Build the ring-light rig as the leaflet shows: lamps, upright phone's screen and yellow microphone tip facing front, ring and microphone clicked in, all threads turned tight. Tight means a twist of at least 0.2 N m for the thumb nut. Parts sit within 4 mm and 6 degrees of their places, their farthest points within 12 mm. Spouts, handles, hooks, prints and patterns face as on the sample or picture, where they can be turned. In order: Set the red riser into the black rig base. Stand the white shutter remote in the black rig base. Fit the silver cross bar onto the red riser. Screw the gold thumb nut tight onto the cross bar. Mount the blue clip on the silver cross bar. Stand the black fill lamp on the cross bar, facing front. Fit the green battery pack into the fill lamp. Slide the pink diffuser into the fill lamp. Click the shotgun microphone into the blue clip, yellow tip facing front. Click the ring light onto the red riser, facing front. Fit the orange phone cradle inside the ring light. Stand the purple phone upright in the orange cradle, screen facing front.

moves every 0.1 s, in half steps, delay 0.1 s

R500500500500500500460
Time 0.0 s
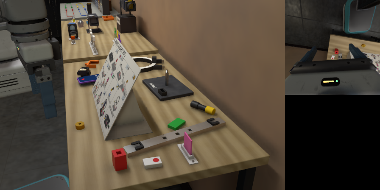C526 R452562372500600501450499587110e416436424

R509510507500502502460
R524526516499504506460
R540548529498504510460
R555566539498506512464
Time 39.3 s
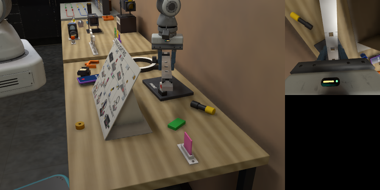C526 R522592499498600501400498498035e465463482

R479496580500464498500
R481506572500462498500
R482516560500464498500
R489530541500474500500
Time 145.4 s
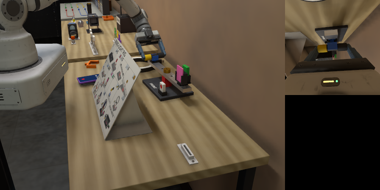C526 R515599551528562426594499535092e458512527

R501508497
R503512497
R502518495
R504522494
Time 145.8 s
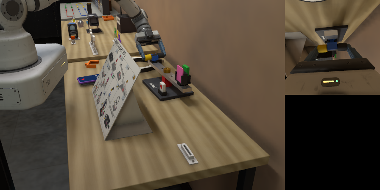C526 R515599551528561426594499535092e458513527

R503524492
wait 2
R502518495
R502512495
R501508497
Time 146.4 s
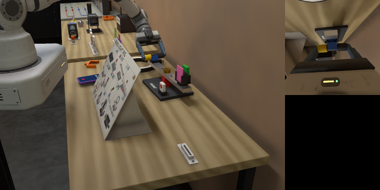C526 R515599551528561426594499535092e458513528

R501502497
R500498500
R500496500
R500494500
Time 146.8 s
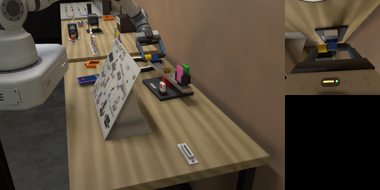C526 R515599551528562426594499535092e458512527

hold
hold
R500496500499500498514
hold
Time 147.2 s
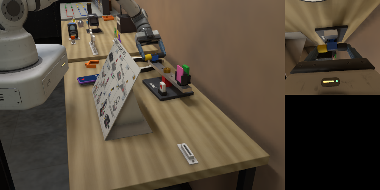C526 R515599551528562427594499535094e458512527

hold
hold
hold
hold
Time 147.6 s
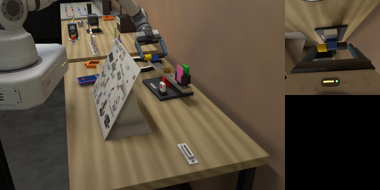C526 R515599551528562426594499535106e458512527

R495488513
R490476528500498500460
R486468540500490500460
R488470544500480500460
R494480543499470498500
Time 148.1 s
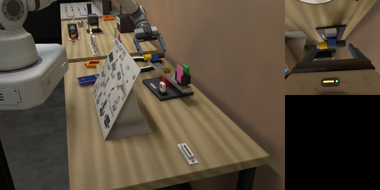C526 R513594557531562428592499539106e454510529

R499494541499464498500
R502502542498460496500
R504506542498460496460
R502510542499460498460
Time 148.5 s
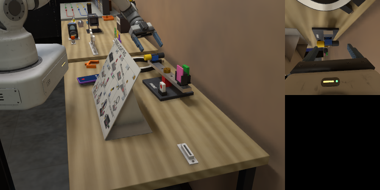C526 R513593565550560438579498561090e449507532

R504512542501460497463
R505512543501460497500
R505514543500460500500
R506516541498460501500
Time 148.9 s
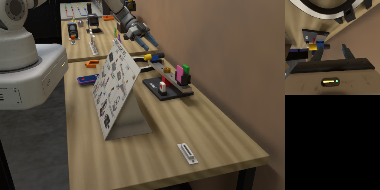C526 R514595574566559454559497581054e445505533

R503518540500460500500
R502520538500460500500
R504522537498460501500
R505524535498460501500
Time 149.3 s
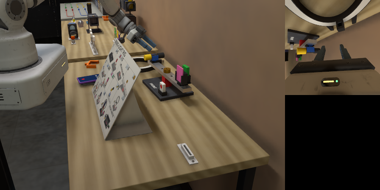C526 R514599582576559475533498594049e443503533

R505526533499462503500
R504522526499468503500
R504518520499476503500
R502510510499486503500
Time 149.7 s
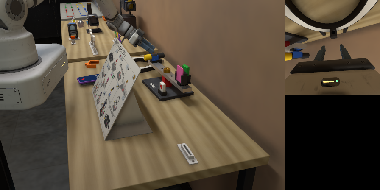C526 R515604588580560493509499600049e444502532

hold
R500498500
hold
R501502502
R503516501
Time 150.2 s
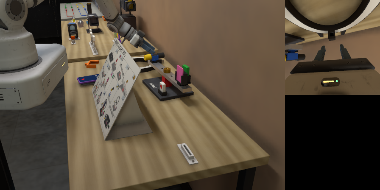C526 R516605589579561496505500600049e444502532

R506532500
R511544500
R513546499
R511540500
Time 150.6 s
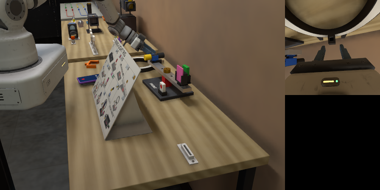C526 R517612589579561496505500600049e446510533

R506528500
R502514499
hold
R500500500
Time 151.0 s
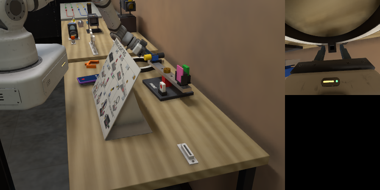C526 R518617589579561496505500600049e446513534

hold
R500500500498500501460
R500500500498500501460
R500500500500500500460
R500498500502500499463
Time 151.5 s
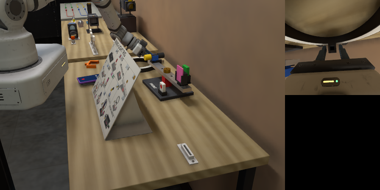C526 R518617589579561496505501600033e446514534

hold
R500498500500500500500
hold
hold
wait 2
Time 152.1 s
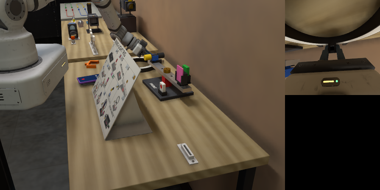C526 R519617589579561496505500600024e446513534

hold
R500496500
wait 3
R500480500
R498458501498498501500
R496438500492494501500
R490430497483490500500
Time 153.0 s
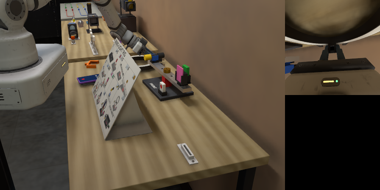C526 R519612590580561496504501600024e446507533

R488432496476484499500
R487436495471480499500
R490444491470476499500
R494448490470476499500
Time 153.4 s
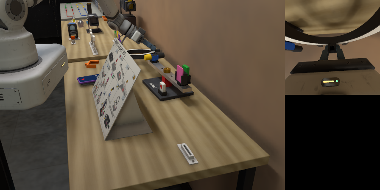C526 R516598589581559496491519598024e444496531

R495454487471474499500
R496456484471474499500
R497458482471474499500
R499460481471472499500
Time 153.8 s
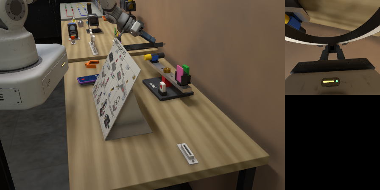C526 R515589586582557499474539588024e443486527

R500466478471472499500
R502468478471472499500
R503468475471474499500
R502470473471474499500
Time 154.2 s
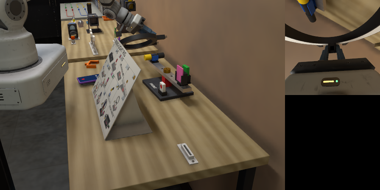C526 R516582582582557505458556571024e443478523

R503472471471474499500
R503474471471472499500
R503476471471472499500
R504478468471474499500
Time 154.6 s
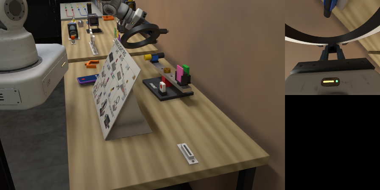C526 R516577576582557510446569549024e443470517

R506480467471474497500
R505482465471474497500
R505484465471474497500
R507484465471474497500
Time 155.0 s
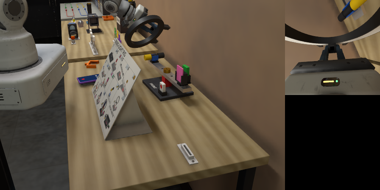C526 R518573569581558514441577523024e444464512

R506488463471474497500
R506490461471474499500
R504492462469474498500
R504494462469474498500
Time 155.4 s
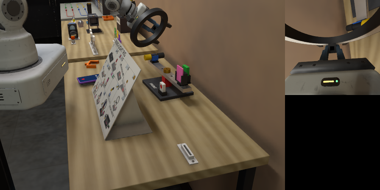C526 R519571562579559517440580496024e446459506

R504496462471474497500
R506498461471474497500
R506500461471472497500
R504502462471472497500
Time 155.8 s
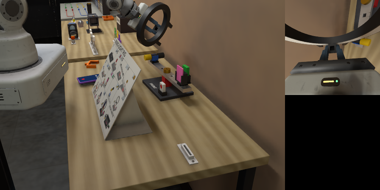C526 R520571554576562520446577467024e448455501

R501504461471474497500
R501504461471474497500
R503504460469474498500
R503506460471474497500
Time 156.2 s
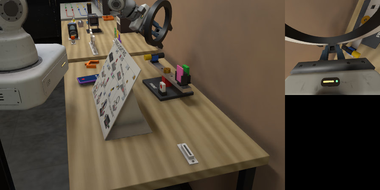C526 R521572546573565522456569443024e450453497

R501508461471474497500
R502510462471474497500
R501510461471474497500
R501510461471472497500
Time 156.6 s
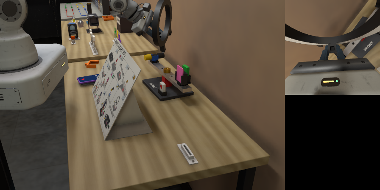C526 R521574538570568521470555422024e452452493

R501510461471472497500
R501512461472472496500
R499514461472474496500
R498514464473472498500
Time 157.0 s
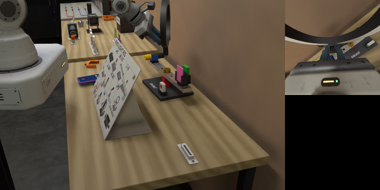C526 R522577530567571522489538408024e455451490

R499514466473472498500
R500518468473472498500
R499522470473472498500
R498522473474470500500
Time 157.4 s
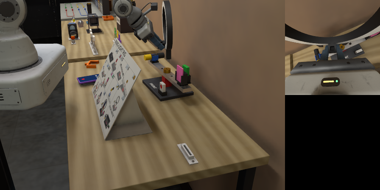C526 R522581524563574521509520402024e458452487

R498524475476470499500
R498528479478470500500
R497536486483476500500
R496538491489486500500
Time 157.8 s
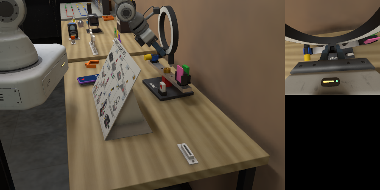C526 R521587519559578521530503405024e462454486

R498526496496494500500
hold
hold
hold
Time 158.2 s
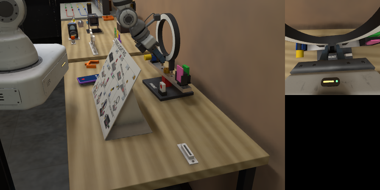C526 R521592518557579521534500406024e464457488

R499502498500498500500
R501508497
R503512497
R502512499
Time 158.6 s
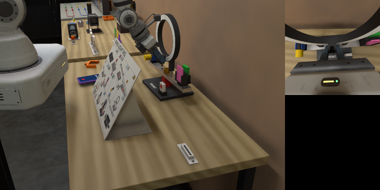C526 R521593518557580521535500406024e466458488

R500512500
R500512500
R499514498
R497518499
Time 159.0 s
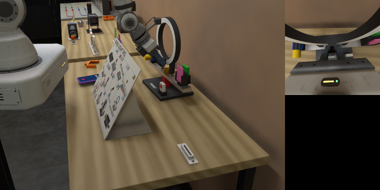C526 R522596518557579521535500406024e467461489

hold
R498502501
hold
hold
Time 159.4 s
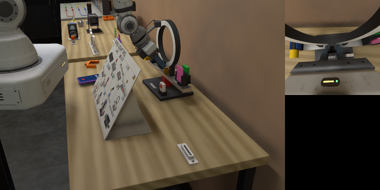C526 R522598518557579521535500406024e468462490

R499508498
R499516498
R500524500
R500530500
hold
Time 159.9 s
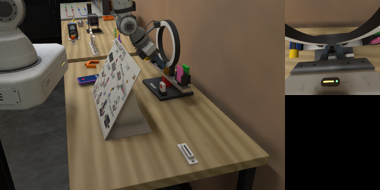C526 R522598518558579521535500406024e469463490

R499530498
hold
hold
R499522498
R499514498
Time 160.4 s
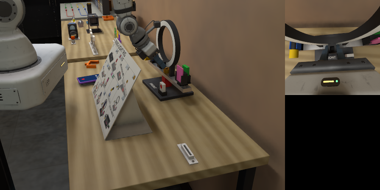C526 R522598518558579522535500406024e468463490

R499508498
R499500498
R499496498
R499492498
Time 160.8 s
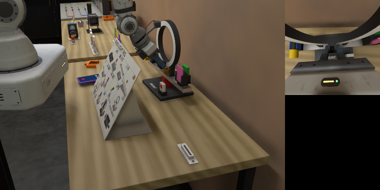C526 R522598518558579521535500406024e468462490

hold
hold
R499496498501500502514
R500498500
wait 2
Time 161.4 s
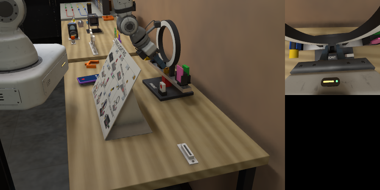C526 R522598518558579521535500406032e468462490

hold
hold
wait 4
R497502499
hold
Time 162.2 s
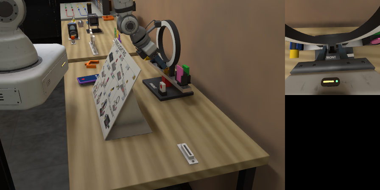C526 R522598518557579522535501406038e468462490

hold
hold
R490484496
R478468494500500500540
R466450496500500506540
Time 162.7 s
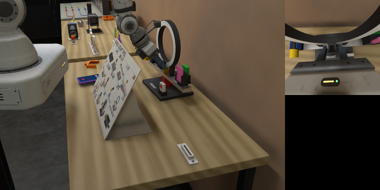C526 R520596517557579522535501406038e466459489

R458444504503502514540
R454446530505502524540
R452456556507500532540
R450472583508496536540
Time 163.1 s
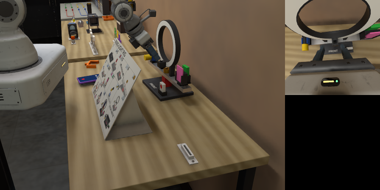C526 R512586521547585523533507406063e456449484

R448486595507496538534
R446502600505496539500
R444512601503498540500
R442524597499500539500
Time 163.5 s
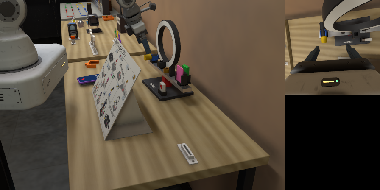C526 R501584539523593528532520407099e453450490

R442530591499502539500
R443538582496506538500
R443540577496508538500
R441542572494510537500
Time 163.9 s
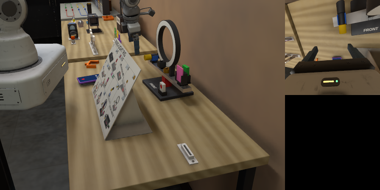C526 R489590557498597526523526406102e455460501

R439542568494510537500
R436542565494510537500
R433542564494508537500
R430538561491508536500
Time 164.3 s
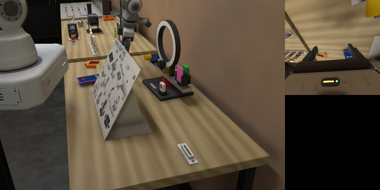C526 R476599571474594522509525404102e457474512

R428536557489508537500
R424532552489508537500
R423530549489506537500
R419526546486504536500
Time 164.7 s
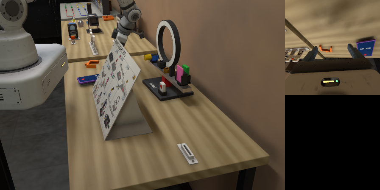C526 R461606583451586517498518402102e456489522

R416524543486502536500
R414522539486502536500
R417520536486500534500
R430516529488498529500
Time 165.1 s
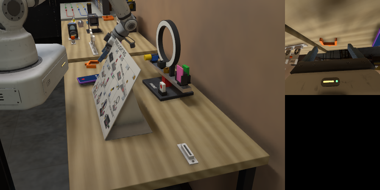C526 R443611592431572510493507400102e452505529

R444512523491498521500
R469506513495500513500
hold
hold
